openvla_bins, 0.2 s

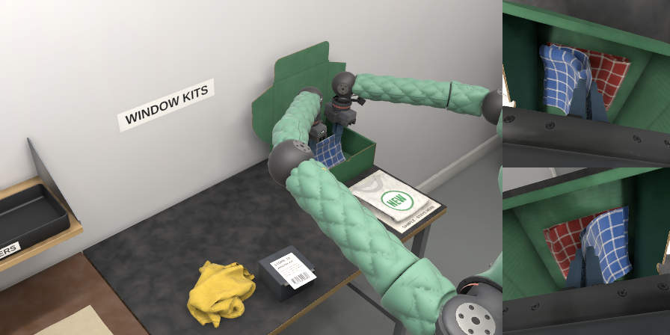R 307 -108 2015, -5 84 54, 64 44 -63, 4. L 209 -59 1951, 9 77 63, -64 -44 63, 4. Base. Camera 1223, -2 -81 -59

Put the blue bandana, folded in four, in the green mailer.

122 132 140 129 127 130 0 122 132 140 129 128 129 13 128 128 128
